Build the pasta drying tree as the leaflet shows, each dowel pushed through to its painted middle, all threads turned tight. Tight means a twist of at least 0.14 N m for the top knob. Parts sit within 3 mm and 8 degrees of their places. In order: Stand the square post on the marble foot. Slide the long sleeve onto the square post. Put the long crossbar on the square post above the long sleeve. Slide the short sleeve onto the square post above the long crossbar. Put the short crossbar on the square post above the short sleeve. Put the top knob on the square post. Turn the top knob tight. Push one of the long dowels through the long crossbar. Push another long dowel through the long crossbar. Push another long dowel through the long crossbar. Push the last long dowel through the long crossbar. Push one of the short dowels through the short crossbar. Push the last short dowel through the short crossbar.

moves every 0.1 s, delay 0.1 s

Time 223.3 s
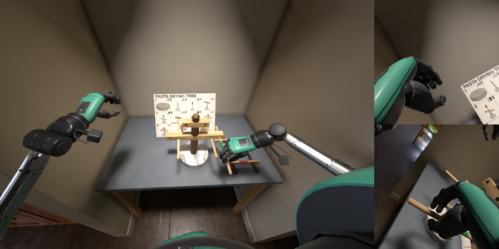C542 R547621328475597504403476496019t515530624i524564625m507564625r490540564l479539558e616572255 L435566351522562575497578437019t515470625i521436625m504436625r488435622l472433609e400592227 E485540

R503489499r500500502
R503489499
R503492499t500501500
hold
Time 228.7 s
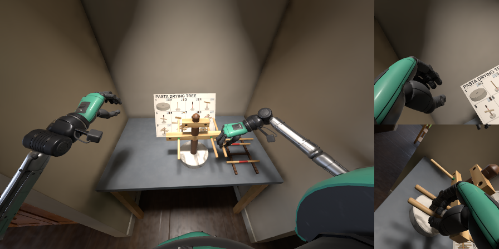C542 R546620348476597501403476494007t515535624i524558625m506558625r490543556l478541551e606577274 L435566351522562575497578437019t515470625i521436625m504436625r488435622l472433609e400592227 E485540

Rt500507498i499497499m500496498
Rt500502499i500499499m500499499
Rt500499500i500501500m500501500
Rt500499500i500501500m500501500
Rt500499500i500502500m500502500
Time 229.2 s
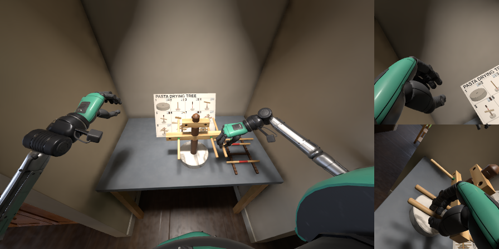C542 R546620348476597500403476494010t515534624i524559625m506559625r490543556l478541551e606577274 L435566351522562575497578437019t515470625i521436625m504436625r488435622l472433609e400592227 E485540

Rt500498500i500503500m500503500
Rt500497500i500503500m500503500
Ri500503500m500503500r500498502l500499501
Rr500499504l500499503
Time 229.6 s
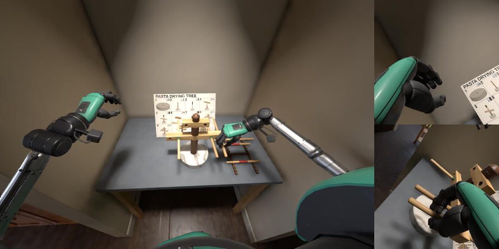C542 R546620348476597500403476494016t515531624i524562625m506562625r490543556l478541551e606577274 L435566351522562575497578437019t515470625i521436625m504436625r488435622l472433609e400592227 E485540

Rr500497505l501497504
R500498500t500499500r500499506l501499505
R501493500
R503487500r500501503l500500503
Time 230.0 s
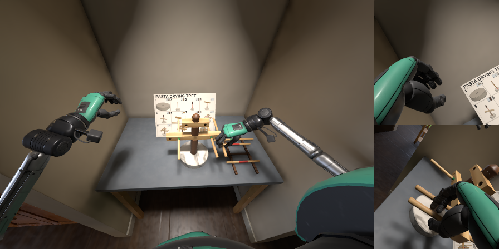C542 R546620348476597500403476494018t515530624i524563625m506563625r490540562l479539556e607577274 L435566351522562575497578437019t515470625i521436625m504436625r488435622l472433609e400592227 E485540

R504484500r500500502
R504485499r500500502l500500502e506491500
R503490499r500500502
hold
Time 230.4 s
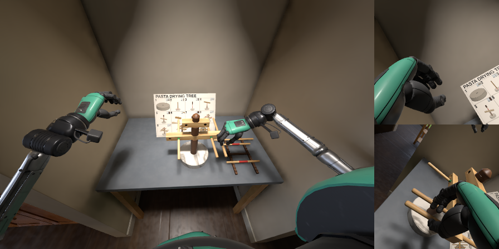C541 R547614348476597501403477494018t515530624i524563625m506564625r490540565l479539559e609574274 L435566351522562575497578437019t515470625i521436625m504436625r488435622l472433609e400592227 E485540

R500500500
hold
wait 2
R503497504499503500500t500502500i500499500m500498500
R507495509499507499500t501502500i500500501m500499500
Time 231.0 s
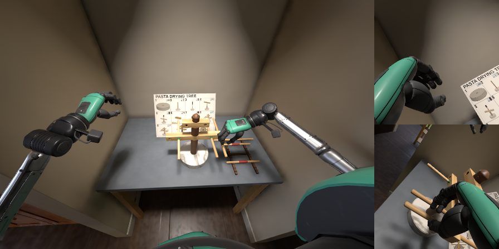C541 R548614348476597500403476494018t515530624i524563625m506563625r490541566l478539559e609574274 L435566351522562575497578437019t515470625i521436625m504436625r488435622l472433609e400592227 E485540

R512493515499512498500t501507499i500498500m500497499r500500498l500500498
R514493518498515498500t500499500i500499500m501500500r500499500l501500500
R516493521497518498500t500503499i500498499m500498499
R517495523497520497500t500499501i500499500m500500501r500500501l500500501
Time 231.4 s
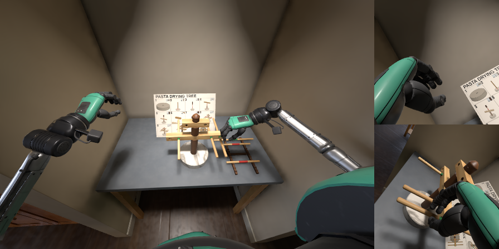C541 R552611354479598502403478512013t515533624i524562625m506561625r490540565l479539559e610572274 L435566351522562575497578437019t515470625i521436625m504436625r488435622l472433609e400592227 E485540

R518499523498520497500t500502500i500499500m500499500
R517503522498520497500t500506498i500497499m500498499r500501498l500500498
R516507522498520497500t500499500i500499500m501500500r499500500l501500500
R515511522498521497500m500501501r500500501l500500501
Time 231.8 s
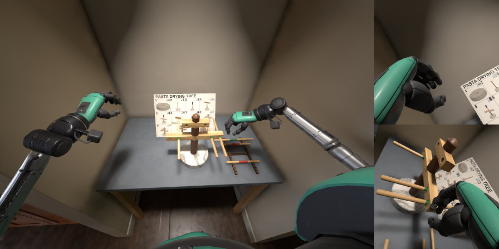C541 R560611363483599503409483539008t515537623i524560624m506560624r490540565l479539558e611570274 L435566351522562575497578437019t515470625i521436625m504436625r488435622l472433609e400592227 E485540

R514516522498520497500i500501501m500501501
R514519521498520497500
R514521522498520497500
R514523522498521497500
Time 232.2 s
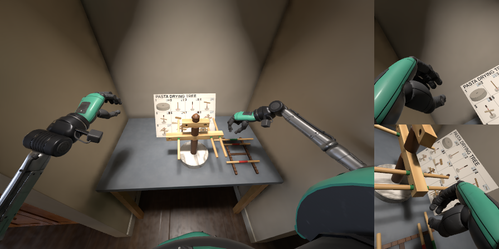C541 R566618372488599504424488563012t515533624i524561625m506561625r490540566l478539560e609571276 L435566351522562575497578437019t515470625i521436625m504436625r488435622l472433609e400592227 E485540

R514525523498520497500
R515526523498520497500
R515526524498520497500
R515526524498521496500
